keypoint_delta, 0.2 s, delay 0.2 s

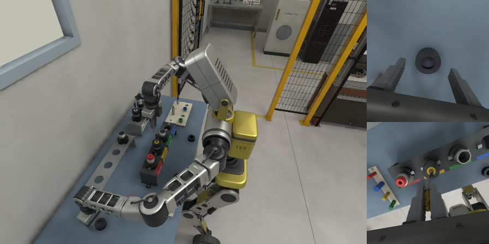R -127 672 739, 0 100 0, 37 0 93, 9. L -346 924 383, 0 100 0, -44 0 -90, 74. Base. Camera 980, 2 66 75, 100 -3 0

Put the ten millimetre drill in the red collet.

R485544422505499507494499492 L500503499500500500498500501 B500500500
